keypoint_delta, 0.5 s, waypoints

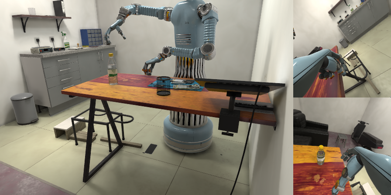R -223 61 1493, 35 92 -16, -80 20 -57, 108, tips 16 23 127, 25 155 127, 7 155 127, -11 156 122, -28 155 104. L 11 333 1539, 0 100 1, 92 0 -38, 0, tips 16 -82 125, 26 -92 127, 7 -93 127, -9 -63 70, -21 -61 61. Camera 1067, -1 33 94, 100 3 0

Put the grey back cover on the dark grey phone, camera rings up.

R470569584535384327536488474t500500500i500500500m500500500l500502499 L500500500t500497499i500500501m500500501r499499499l500500500
